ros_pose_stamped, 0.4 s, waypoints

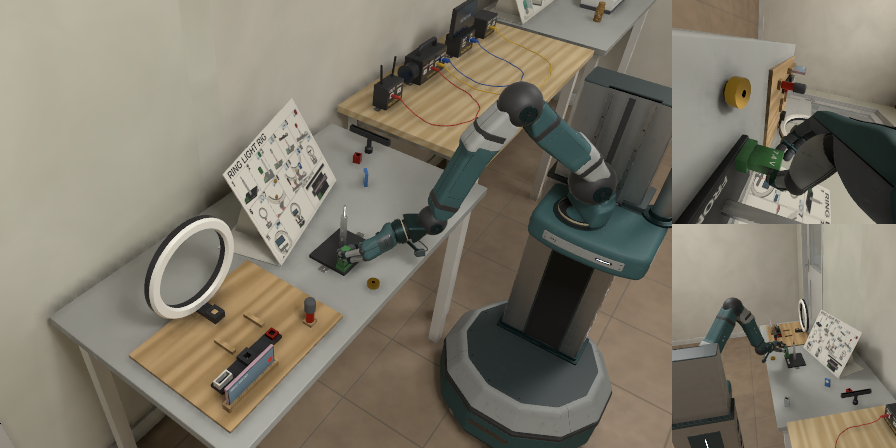R 483 -449 60, 9 -85 -52, 99 3 13, 26, tips 15 26 124, 21 67 125, 5 66 125. Base. Camera 1453 189 1148, -62 -43 -65, -59 80 3
pose: {position: {x: 0.4832, y: -0.4488, z: 0.0600}, orientation: {x: 0.630, y: 0.603, z: -0.297, w: 0.389}}
gripper: {position: 0.0257}
thumb: {thumb_x: 0.0148, thumb_y: 0.0257, thumb_z: 0.1240}
index: {index_x: 0.0209, index_y: 0.0671, index_z: 0.1254}
middle: {middle_x: 0.0046, middle_y: 0.0657, middle_z: 0.1248}
base: {forward: 0.0000, left: 0.0000, turn_left: 0.000}

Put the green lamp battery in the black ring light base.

pose: {position: {x: 0.4831, y: -0.4489, z: 0.0575}, orientation: {x: 0.630, y: 0.602, z: -0.298, w: 0.389}}
gripper: {position: 0.0108}
thumb: {thumb_x: 0.0174, thumb_y: 0.0397, thumb_z: 0.1200}
index: {index_x: 0.0202, index_y: 0.0551, index_z: 0.1222}
middle: {middle_x: 0.0048, middle_y: 0.0636, middle_z: 0.1242}
base: {forward: 0.0010, left: 0.0000, turn_left: -0.001}
